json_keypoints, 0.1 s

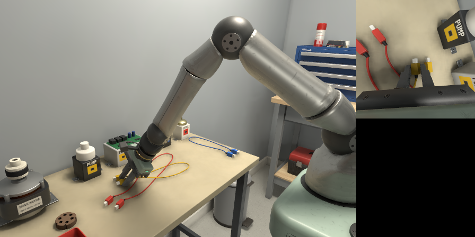R 601 298 22, 46 31 -83, 89 -23 40, 22. Camera -36 722 507, 64 -70 -33, -73 -68 2
{"arm": {"points": [545.6, 260.4, 121.8, 582.1, 302.9, 13.6, 619.3, 293.1, 30.5]}}

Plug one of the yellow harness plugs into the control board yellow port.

{"arm": {"points": [557.0, 257.7, 124.7, 586.1, 302.9, 15.6, 621.8, 293.4, 28.2]}}
